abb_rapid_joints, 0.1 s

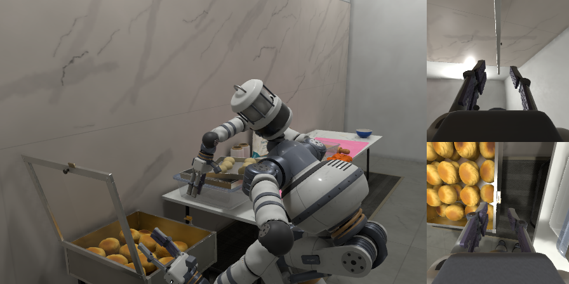R joints 160 5 76 93 -80 -67 84, 499 81 536, 24 17 -96, 7 -99 -15, 40. L joints 146 133 32 103 64 -83 19, 280 556 569, 78 19 60, -4 97 -25, 49. Torso joints 74. Camera -469 1243 1089, 58 -78 -22, -80 -60 -2
T_ROB_R: MoveAbsJ [159.9,4.7,75.7,93.2,-79.8,-66.6,83.9], vmax, fine, tool0;
T_ROB_R: g_MoveTo 40.3;
T_ROB_L: MoveAbsJ [146.0,132.8,31.6,103.5,63.6,-83.1,18.9], vmax, fine, tool0;
T_ROB_L: g_MoveTo 49.0;
Set_torso [74.1];

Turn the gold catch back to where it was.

Stop;
